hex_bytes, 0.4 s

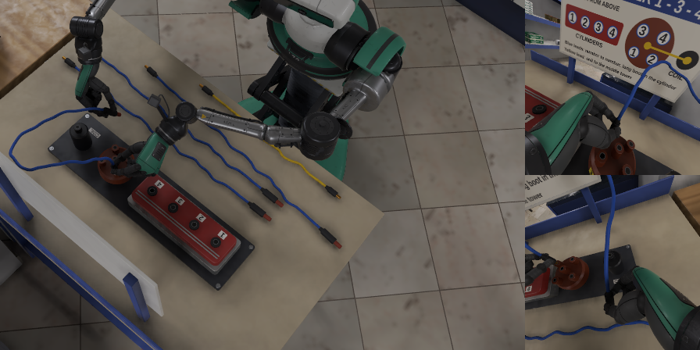R -265 1473 828, 63 66 -40, -77 47 -44, 4, tips 15 34 124, 15 61 126, 6 45 63, -10 43 55, -22 42 51. L -223 1439 651, -84 54 -6, -1 10 99, 2, tips 16 -36 124, 15 -60 126, 7 -45 63, -10 -43 55, -22 -42 50. Base. Camera 1559, 9 91 41, 100 -10 0

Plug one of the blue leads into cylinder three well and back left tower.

7FE7FC800800800800FFF80080080080080080080080080080080080080080080075C81E864800800800FFF7E88017FE800800800800800800800800800800800800800800800
